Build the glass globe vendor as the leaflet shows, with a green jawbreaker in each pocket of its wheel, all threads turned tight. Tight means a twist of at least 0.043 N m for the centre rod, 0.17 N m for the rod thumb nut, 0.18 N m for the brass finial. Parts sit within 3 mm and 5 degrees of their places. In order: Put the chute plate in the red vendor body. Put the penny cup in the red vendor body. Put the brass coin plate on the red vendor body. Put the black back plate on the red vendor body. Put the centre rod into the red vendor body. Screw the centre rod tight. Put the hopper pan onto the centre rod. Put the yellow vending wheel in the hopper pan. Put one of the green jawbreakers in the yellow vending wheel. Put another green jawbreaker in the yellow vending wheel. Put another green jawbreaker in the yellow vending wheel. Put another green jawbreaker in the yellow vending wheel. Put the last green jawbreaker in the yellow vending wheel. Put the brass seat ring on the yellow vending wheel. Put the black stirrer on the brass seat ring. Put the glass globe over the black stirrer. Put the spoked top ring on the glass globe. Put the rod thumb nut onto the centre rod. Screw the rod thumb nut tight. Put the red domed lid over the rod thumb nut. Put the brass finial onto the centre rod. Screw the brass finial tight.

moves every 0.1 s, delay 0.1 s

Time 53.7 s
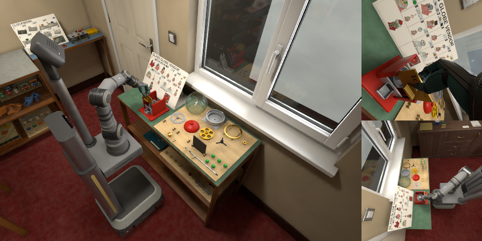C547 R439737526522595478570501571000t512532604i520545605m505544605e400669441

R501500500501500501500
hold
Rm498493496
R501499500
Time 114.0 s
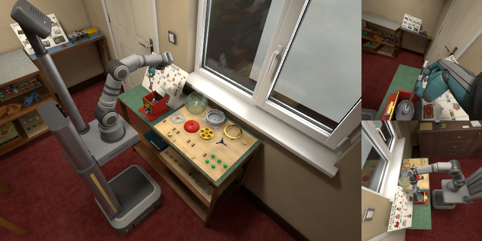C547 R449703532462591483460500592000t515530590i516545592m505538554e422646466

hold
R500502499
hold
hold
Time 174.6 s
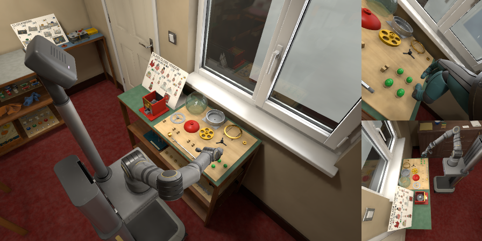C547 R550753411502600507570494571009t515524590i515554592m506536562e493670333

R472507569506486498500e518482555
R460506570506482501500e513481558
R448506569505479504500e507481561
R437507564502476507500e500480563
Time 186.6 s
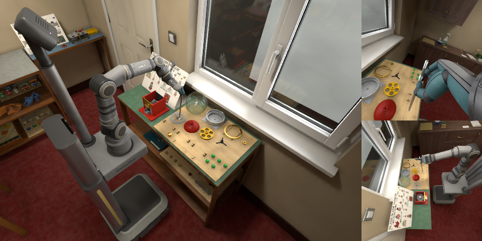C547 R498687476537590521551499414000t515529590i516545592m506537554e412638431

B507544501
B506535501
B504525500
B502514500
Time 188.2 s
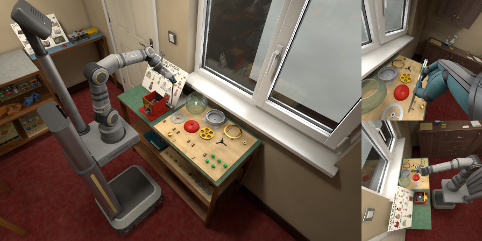C547 R490687500533590527565499424000t516529590i516545592m506537554e404638448

R505500539501468500500
R501500538501467500500
R498499536501467500500
R495499534501467499500
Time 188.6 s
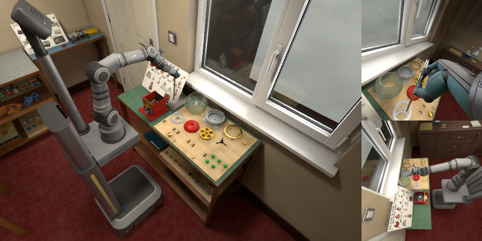C547 R491688513521591537587500450000t516529590i516545592m506537554e404638449

R493499532501467499500
R491499530501467499500i500496498
R489499528501467500500
R487499527501467500500
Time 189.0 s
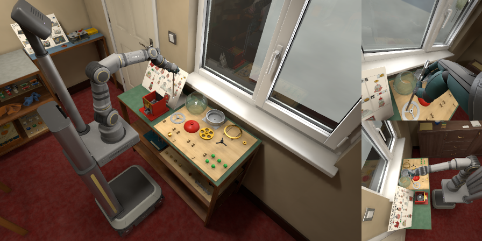C547 R488688523507590542599500484000t516529590i516545592m506537554e405638449

R486498526501467500500
R485498526501467500500
R484498524501467500500
R483499523501467500500
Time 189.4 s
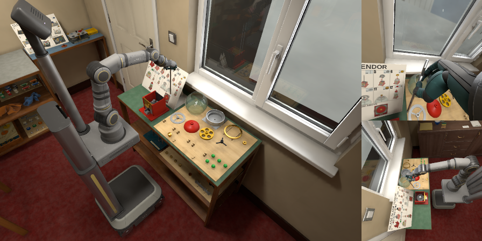C547 R482688533490590541597500524000t516529590i516545592m506537554e406639451

R481499522501467500500
R480499521501467500500
R479499520501467500500
R479499518501467500500
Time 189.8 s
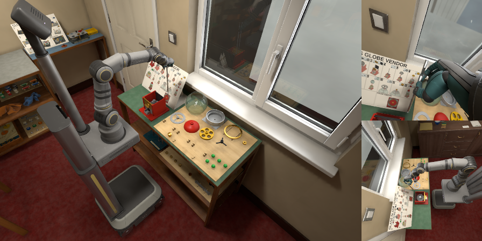C547 R475688539476590535583500556000t516529590i516545592m506537554e408640454

R478498516501467500500
R477499515500467500500
R476499513500467500500
R476499511500467500500
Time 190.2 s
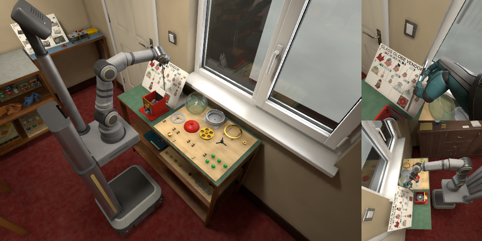C547 R469688544466590526561500579000t516529590i516545592m506537554e412641458

R475499509501467500500
R475498507501467500500
R474498504500468501500
R474498501500468501500
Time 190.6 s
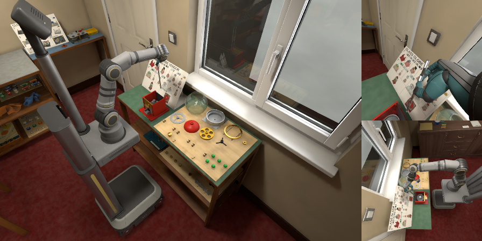C547 R460687546460591513529499596000t516529590i516545592m506537554e417644463

R473497497500468501500
R473497494500467500500
R472496489500467500500t499504498
R472496486500468500500
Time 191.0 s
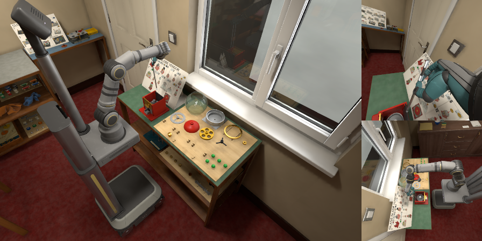C547 R451687545457590498494500600000t516529590i516545592m506537554e420646466

R474499485500472501500
R478501486500477501500
R485503490500485501500
R491504494
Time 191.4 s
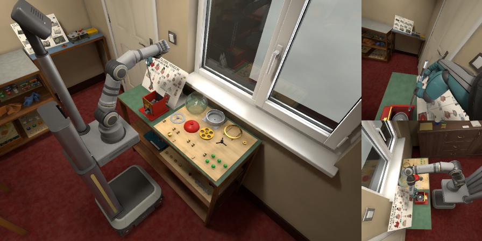C547 R443687540460590486465499594000t515529590i516545592m506537554e420646467

hold
hold
hold
hold
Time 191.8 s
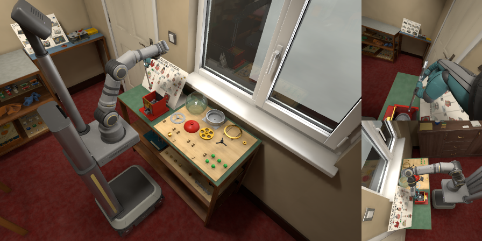C547 R442688539460590484461499592000t515529590i516545592m506537554e420646467

hold
hold
hold
hold
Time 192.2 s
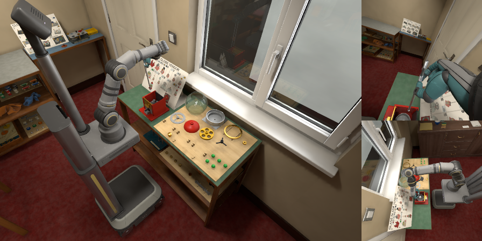C547 R442688539460590484461499592000t515529590i516545592m506537554e420646467

hold
R502501498
R504503496
R506507492
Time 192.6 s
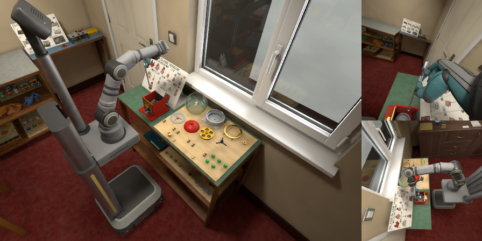C547 R442688539460590484461499592000t515529590i516545592m506537554e420646467

R508511489
R510514486
R511516485
R511516485
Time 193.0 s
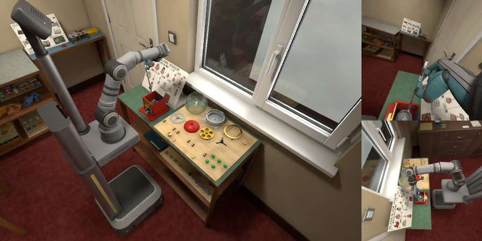C547 R444691536460590484461499592000t515529590i516545592m506537554e420646465

R509516487
R507515491
R504515494499499499500
R502514497
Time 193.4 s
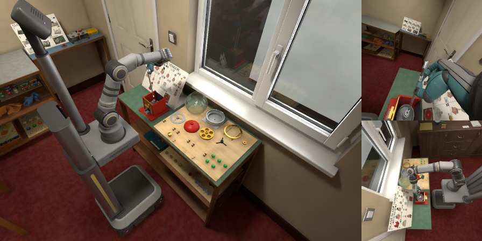C547 R447697532460590484461499592000t515529590i516545592m506537554e421646465

R501513499
R501510500500500500500
R501507500
hold
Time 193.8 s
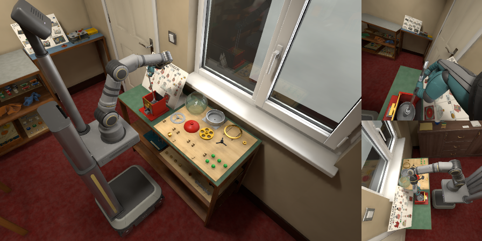C547 R447701532461590483460500592000t515529590i516545592m506537554e422646465

hold
hold
hold
hold
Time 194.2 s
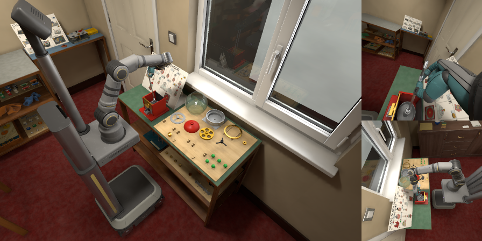C547 R447702532460590483460500592000t515529590i516545592m506537554e422646465

hold
hold
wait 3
R500500500
R499501500
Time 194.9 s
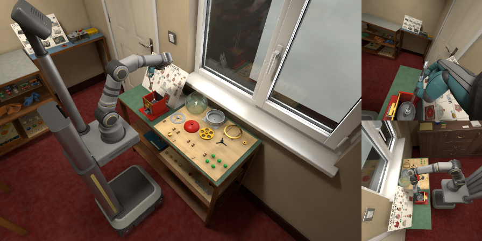C547 R447702532460590483460500592000t515529590i516545592m506537554e422646465

R499502500
R499504500
R500505499
R501505499
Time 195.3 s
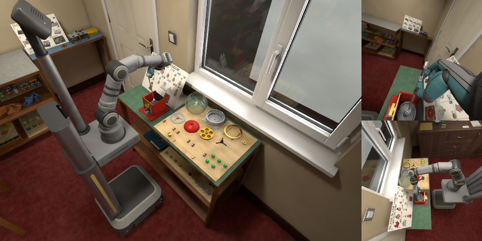C547 R447703532460590483460500592000t515529590i516545592m506537554e422646465

R501504499
hold
hold
Rt501504499i501495497
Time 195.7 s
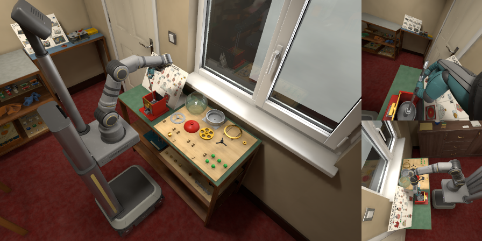C547 R447704532460590483460500592000t515529590i516545592m506537554e422646465

hold
hold
hold
hold
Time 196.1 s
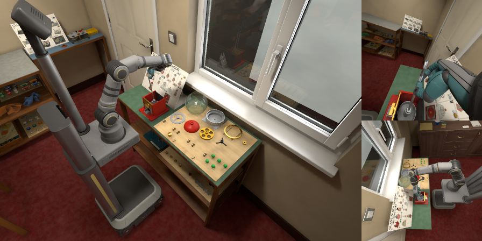C547 R447704532460590483460500592000t515529591i516545592m506537554e422646465

R502499500
R504499501
R507499501
R509500501
R510501501
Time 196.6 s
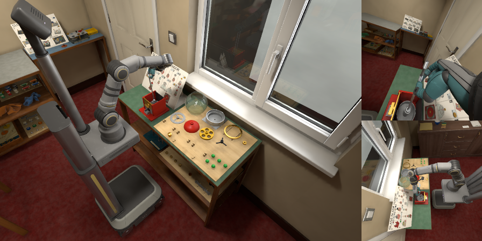C547 R448704532460590483460500592000t515529591i516545592m506537554e423647466

R509502501
R506502501
R503503500
hold
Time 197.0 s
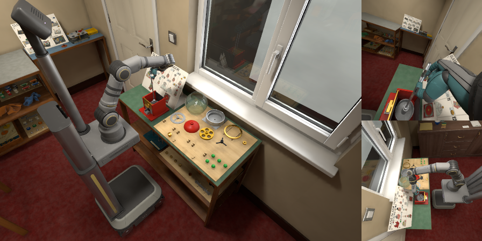C547 R451705533460590483460500592000t515529591i516545592m506537554e424648467

hold
hold
R501501499500523500500t502507497i501494497
R501501498500547500500t502510495i502491495
R501500497500566500500m500500499
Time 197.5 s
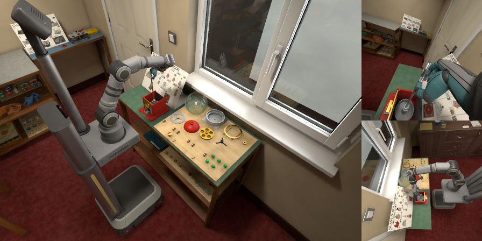C547 R451705533459590487470500595000t515529591i516544592m506537554e421645463

R500500496500573500500
R499501496501572500500
R499501496500569500500
R498501496501563500500
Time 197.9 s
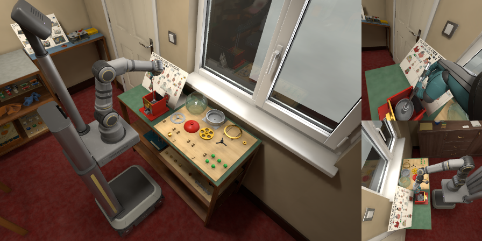C547 R451705532463590522553501585000t515529590i516544592m506537553e404638448

R498500498501556499500e460499477
R498500499502551499500
R497499500502549499500e455505508
R497499501502550499500
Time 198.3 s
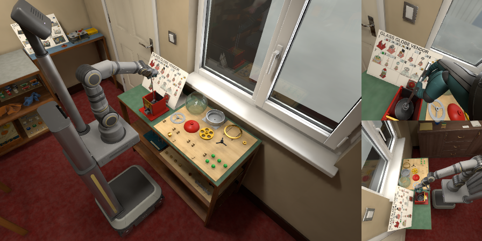C547 R451705532479590537588501547000t515529590i516545592m506537553e391638443

R497499501501552498500
R498500501500545498500
R499501502500530498500
hold
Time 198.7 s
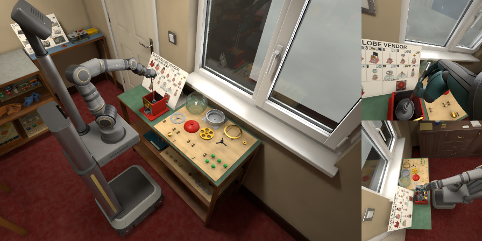C547 R451705532501590543600500497000t514530590i515545593m506537553e378642451

hold
R501501502
R501501502499501500500
hold
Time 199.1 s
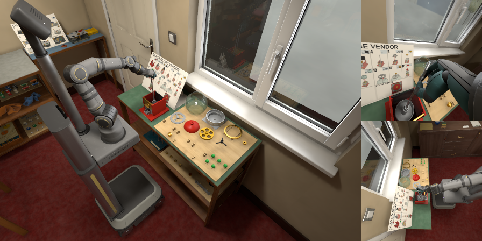C547 R451705532505590543599499488000t514530590i516545593m506537553e376643453

hold
hold
Rt502505498i501495497
Rt499500500i500499500
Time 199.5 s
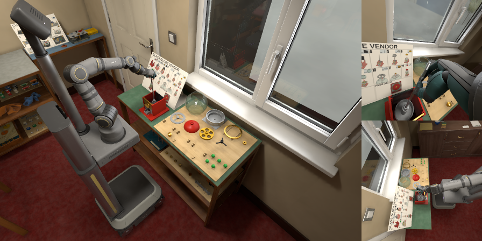C547 R451705532506590542599499488000t514530590i516545592m506537553e376643453

Rt500499500i500501500
Rt500498500i500502500
Rt501498500i500503500
Rt501497500i500503500
Rt500495500i499508499m500499503
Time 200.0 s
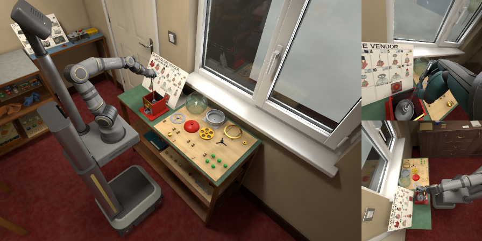C547 R451705532506590542599499488003t514527590i515549593m506537553e377643453

Rt500497500i499506499m500500505
Rt500499500m500500506
Rt500501500m499500505
R501499500500490500500m499500504
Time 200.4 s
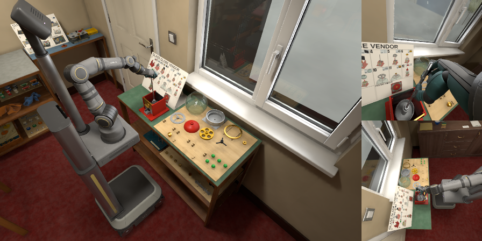C547 R451705532506590542599499488009t514524590i515554592m506537559e377643453

R502498500498472500500i500499500m500500503
R502498500496456500500
R504499500495449499500m500500501
R504501501496449498500
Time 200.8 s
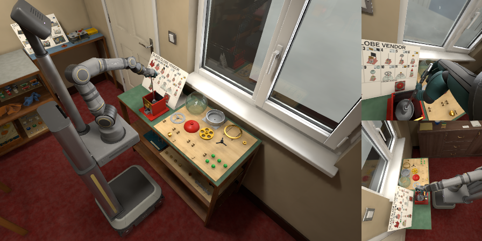C547 R451704532493591540598500518008t514525590i515554592m505537562e386639445

R504501501496449497500
R504499502497447497500
R503498502497444496500
R503496503498440495500
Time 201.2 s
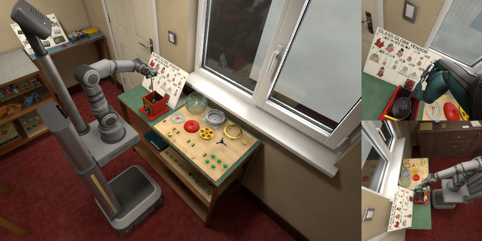C547 R451704532475593526573501568008t514525590i515554592m505537562e398638444

R502495503499435495500
R501495503500431495500
R501495502501429495500
R500496501502429495500
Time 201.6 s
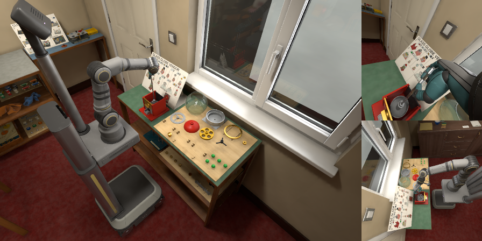C547 R451703533470595503512501599008t514525590i515554592m505537562e411640455

R500496500502429495500t500501500i500498500
R500496500503429495500t500504500i500495500
R499497499503432496500
R500498499503449498500i501495500
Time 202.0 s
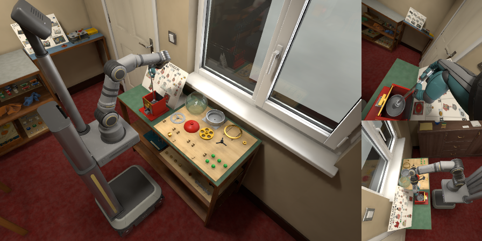C547 R451702533481597485439500579004t514527590i515551592m505537562e424648467

Rt500498500i501495500
Rt500497500i501495500
R500499499500498500500i500495499
R501499499500520500500t500502499i500498498
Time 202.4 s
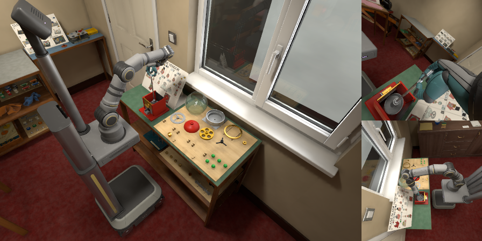C547 R451701532488598482416500554003t514526590i516546593m505537562e428652471

R502499499500544500500t501507497i501496496m500500498
R503499498500563500500t501510496i501493495m500500497
R502499497500573500500
R502499497501577500500t502508497i502492496m500500497
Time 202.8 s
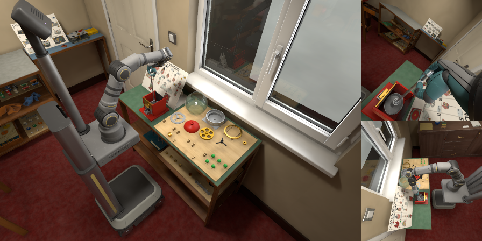C547 R451702533482598488447500585000t514529589i516545591m505537560e419644461

R502499496501578500500
R501499496501575500500t502509496m500500497
R500499496501570500500
R499499497502565499500
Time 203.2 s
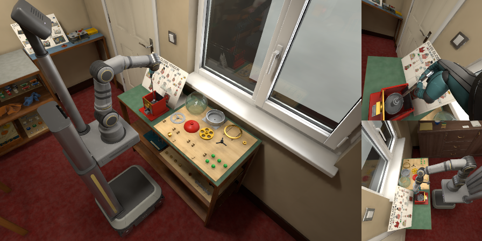C547 R451702532479598505528502596000t514529590i516545591m505537557e403638448

R499499498502560499500m500500498
R498499499502556499500
R498500499501556499500
R497500500500558499500t502508497m500501498
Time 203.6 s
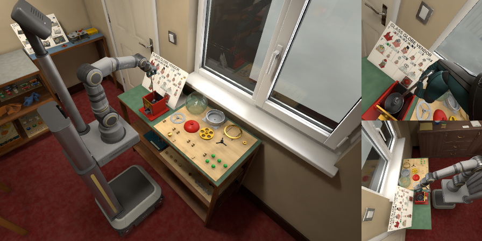C547 R451702532487598517585502553000t514530590i516545592m505537555e395638443

R498500500500561498500
R498500501500567498500
R498499501500572497500t501505498i501493497
R498499502501576497500t500501499i500498499
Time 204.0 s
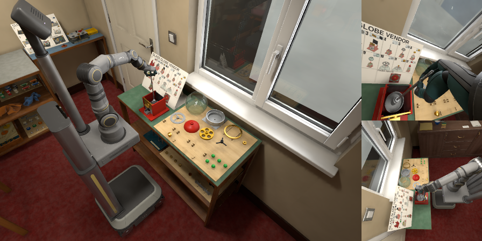C547 R451702532498598520600503496000t514531590i516546592m505538553e400638451

R499499502500573496500t500499500i500501500m500500501e559522556
R499499502500553497500t501498500
R500500501499530498500t501497500i500502499
Rt500497500i500502499
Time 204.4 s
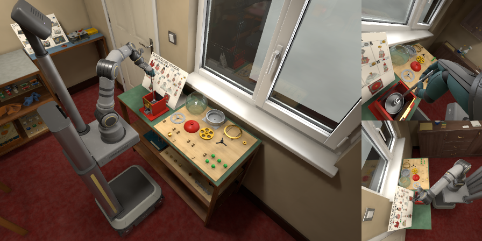C547 R451702532514598516573501432001t514529590i515548592m505538554e415644464

R500500499499499499500t500496500i499506499m500499502
R501500499500476500500t500498501i499506500m500499504
R502499499500452500500t501498501m500500505
R502499498500435500500i500501501m500500505
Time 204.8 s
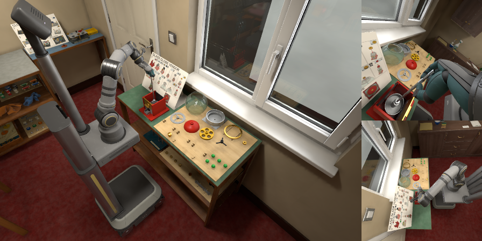C547 R451702532513598517578500437007t514526590i515554591m505537557e412642460

R502499498500428500500m500500504
R502499499500429499500i500499500m500500503
R503498500501434499500m500500502
R505496500502438498500
